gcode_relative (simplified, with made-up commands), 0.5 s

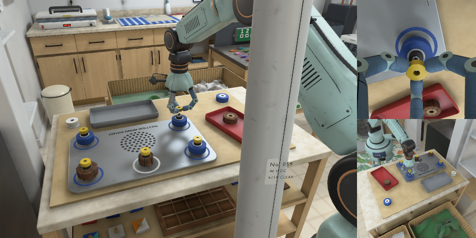R 512 286 82, -1 0 -100, 84 -54 -1, 22, tips 0 -19 132, 17 10 132, -15 9 132. Base. Camera -303 317 524, 86 -3 -50, -4 -100 0

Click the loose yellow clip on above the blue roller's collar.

G91 G1 X0.3 Y-0.6 Z-6.5 A0.0 B0.0 C0.0 S6.9
